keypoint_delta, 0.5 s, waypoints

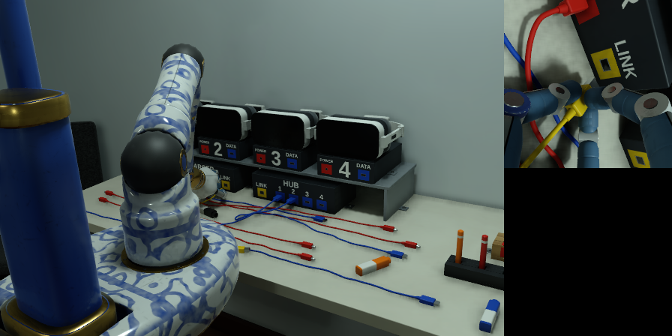R -141 580 1492, 31 52 80, 90 -43 -7, 7, tips 0 -15 146, 4 3 142, -13 8 146. Base. Camera 612, -2 33 94, 100 6 0

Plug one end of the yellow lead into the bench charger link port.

R505499513500498500487504502t500506497i501500501m506492496 B500500500
